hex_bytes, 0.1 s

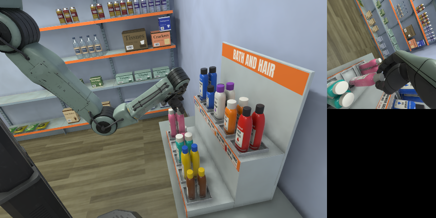R 30 458 765, 32 93 16, -45 0 89, 20, tips 19 35 148, 32 75 150, 8 73 149, -14 52 67. Base. Camera 748, -6 50 86, 99 12 0

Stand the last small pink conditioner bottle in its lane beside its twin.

87E86B8AB7D87F779CF617FF7F280D800800800800800800800800800800800800
